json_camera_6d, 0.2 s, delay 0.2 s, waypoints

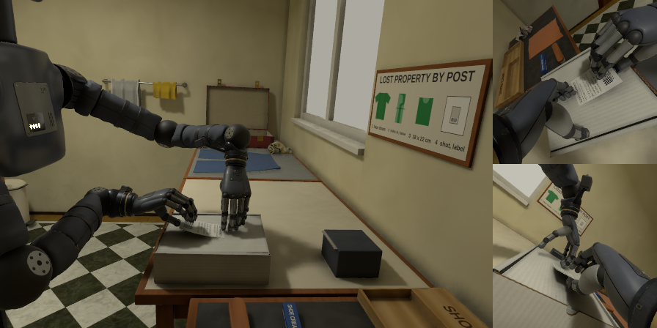R -149 142 822, 74 65 18, 68 -72 -15, 17, tips 14 30 125, 21 62 126, 4 62 125, -12 62 121, -28 65 110. L -59 141 872, -17 91 38, -13 -40 91, 80, tips 15 0 124, 21 -94 126, 3 -95 125, -12 -94 121, -27 -94 108. Base. Camera 442, 5 -97 -23
{"right": {"position": [-0.149, 0.142, 0.822], "rotation": [-0.029, -0.236, 0.971, 0.676, -0.720, -0.154], "gripper": 0.017, "thumb": [0.014, 0.030, 0.125], "index": [0.021, 0.062, 0.126], "middle": [0.004, 0.062, 0.125], "ring": [-0.012, 0.062, 0.121], "little": [-0.028, 0.065, 0.110]}, "left": {"position": [-0.059, 0.141, 0.872], "rotation": [-0.977, -0.106, -0.187, -0.130, -0.400, 0.907], "gripper": 0.080, "thumb": [0.015, 0.000, 0.124], "index": [0.021, -0.094, 0.126], "middle": [0.003, -0.095, 0.125], "ring": [-0.012, -0.094, 0.121], "little": [-0.027, -0.094, 0.108]}, "base": [0.000, 0.000, 0.000]}

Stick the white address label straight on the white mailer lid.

{"right": {"position": [-0.167, 0.140, 0.811], "rotation": [-0.029, -0.231, 0.972, 0.688, -0.710, -0.148], "gripper": 0.023, "thumb": [0.015, 0.026, 0.124], "index": [0.021, 0.065, 0.125], "middle": [0.004, 0.064, 0.125], "ring": [-0.012, 0.066, 0.122], "little": [-0.028, 0.068, 0.110]}, "left": {"position": [-0.059, 0.143, 0.874], "rotation": [-0.976, -0.107, -0.189, -0.130, -0.406, 0.904], "gripper": 0.079, "thumb": [0.015, 0.000, 0.124], "index": [0.021, -0.094, 0.126], "middle": [0.003, -0.094, 0.126], "ring": [-0.012, -0.093, 0.122], "little": [-0.028, -0.095, 0.107]}, "base": [0.000, 0.000, 0.000]}
